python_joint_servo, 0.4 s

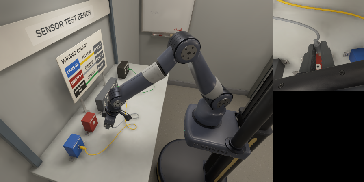R joints -26 45 77 -7 40 19, 586 232 951, 31 6 -95, -20 98 0, 13. Torso joints 535. Base. Camera 295 638 1583, 23 -73 -64, -96 -28 -2
arm.servo_j([-0.447, 0.787, 1.349, -0.127, 0.693, 0.332])
arm.gripper.move(0.013)
torso.move(0.535)
base.move(0.000, 0.000, 0.000)

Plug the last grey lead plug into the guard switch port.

arm.servo_j([-0.452, 0.901, 1.177, -0.209, 0.779, 0.575])
arm.gripper.move(0.000)
